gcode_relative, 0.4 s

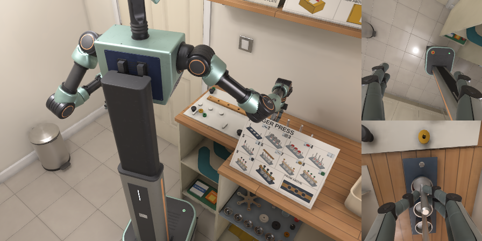R 406 -572 95, 4 0 -100, 94 -34 4, 5, tips 0 -12 145, 12 9 147, -12 10 146. L 215 282 127, 0 0 -100, 0 -100 0, 126, tips 0 75 145, 12 -74 147, -12 -74 147. Base. Camera -922 -513 1203, 70 26 -66, 32 -95 -3

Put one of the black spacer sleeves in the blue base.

T1 G91 G1 X0.4 Y0.1 Z5.6 A0.0 B0.0 C0.0 S22.3
T1 M100 (thumb) 0.0 -2.9 0.4
T1 M100 (index) 0.0 3.3 -0.1
T1 M100 (middle) 0.0 2.8 0.5
